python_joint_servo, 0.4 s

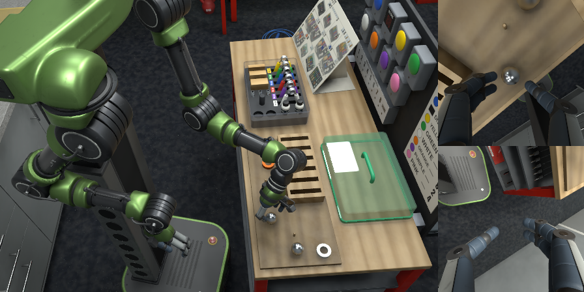R joints 3 -50 138 0 -108 0, 170 -226 957, 35 -2 -94, 94 -4 35, 40, tips 0 -29 145, 12 28 146, -12 28 146. L joints -26 9 87 39 -103 85, 436 -26 923, 1 2 -100, -61 -79 -2, 46, tips 0 32 146, 12 -31 147, -12 -31 146. Torso joints 768. Base. Camera 468 -673 2077, -18 60 -78, 98 21 -6
right.servo_j([0.049, -0.871, 2.409, -0.001, -1.880, -0.002])
right.gripper.move(0.040)
right.move_thumb(0.000, -0.029, 0.145)
right.move_index(0.012, 0.028, 0.146)
right.move_middle(-0.012, 0.028, 0.146)
left.servo_j([-0.456, 0.160, 1.525, 0.679, -1.789, 1.483])
left.gripper.move(0.046)
left.move_thumb(0.000, 0.032, 0.146)
left.move_index(0.012, -0.031, 0.147)
left.move_middle(-0.012, -0.031, 0.146)
torso.move(0.768)
base.move(0.000, 0.000, 0.000)

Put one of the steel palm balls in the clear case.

left.servo_j([-0.456, 0.161, 1.455, 0.670, -1.736, 1.439])
